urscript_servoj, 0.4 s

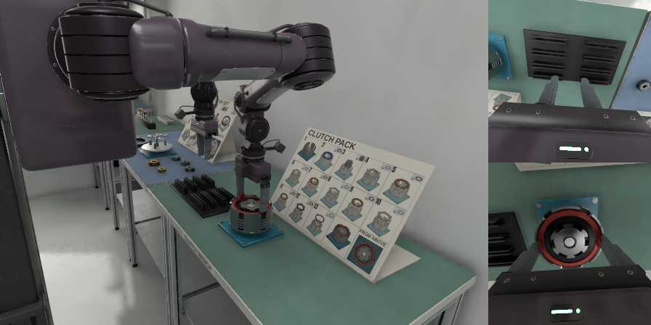R joints 92 8 -112 86 -69 3 -12, 460 1 99, 0 -1 -100, 0 -100 1, 104. L joints 105 56 -117 111 -74 3 -36, 442 261 162, 0 -1 -100, -1 100 -1, 38. Torso joints 866. Base. Camera -11 -661 495, 52 78 -33, 84 -54 3
servoj([1.6065, 0.1466, -1.9581, 1.5093, -1.1997, 0.0464, -0.2071]) # right
rq_move(13) # right
servoj([1.8368, 0.9744, -2.0374, 1.9307, -1.2858, 0.0548, -0.6276]) # left
rq_move(166) # left
set_torso([0.866])
set_base([0.000, 0.000, 0.0000])

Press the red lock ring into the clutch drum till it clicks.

servoj([1.6099, 0.1429, -1.9537, 1.5090, -1.2060, 0.0503, -0.2040]) # right
rq_move(0) # right
servoj([1.8362, 0.9779, -2.0383, 1.9349, -1.2841, 0.0514, -0.6273]) # left
set_torso([0.867])
set_base([0.000, 0.000, -0.0003])
